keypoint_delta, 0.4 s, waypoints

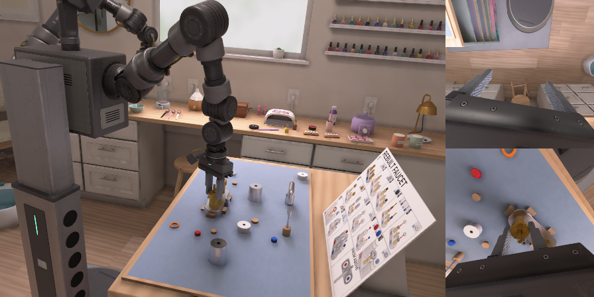R 4 540 994, 0 100 0, -69 0 72, 36. L -327 319 1624, 0 100 0, -90 0 44, 110. Base. Camera 619, 2 36 93, 100 -6 0

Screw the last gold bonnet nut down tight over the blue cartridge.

R501501501457500495544500507 L501500501 B500500500
